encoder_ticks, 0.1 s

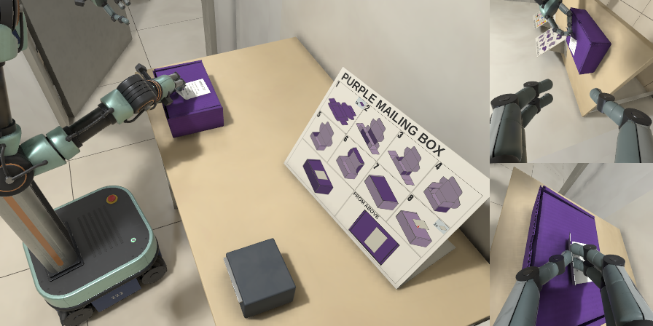R joints -25 12 127 47 -55 -4, 421 -139 904, 62 56 -55, 74 -19 64, 0, tips 0 -6 144, 12 6 146, -12 6 146. L joints -21 49 120 110 -46 -78, 414 180 995, 39 -87 -31, -4 33 -94, 53, tips 0 35 146, 12 -34 146, -12 -34 147. Torso joints 752. Base. Camera 103 -1015 1623, 35 55 -76, 84 -54 -1
1759,2185,3488,2579,1421,2007,0,0,-6,144,12,6,146,-12,6,146,1806,2608,3409,3300,1520,1155,53,0,35,146,12,-34,146,-12,-34,147,752,0,0,2048

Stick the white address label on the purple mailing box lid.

1827,2215,3469,2594,1322,2119,0,0,-7,144,12,7,146,-12,7,146,1807,2607,3409,3298,1519,1156,52,0,35,146,12,-34,146,-12,-34,146,751,0,0,2048
